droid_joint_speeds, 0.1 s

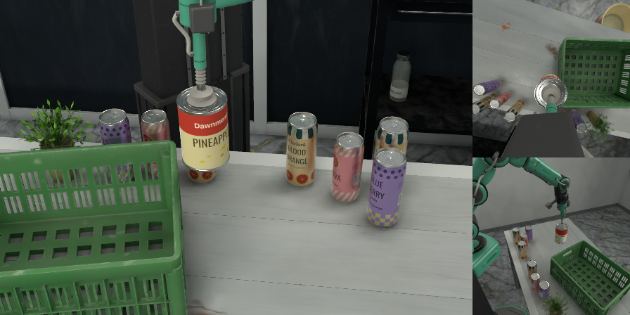R joints 41 28 0 96 0 50 -15, 429 -320 319, 9 -8 -99, -43 -90 3, 0. Torso joints 931. Camera 1168 -799 887, -64 47 -61, 60 80 -3

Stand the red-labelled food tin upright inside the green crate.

[0.43, 0.30, -0.04, -0.39, -0.01, 0.18, 0.05, 1.00, 0.000]
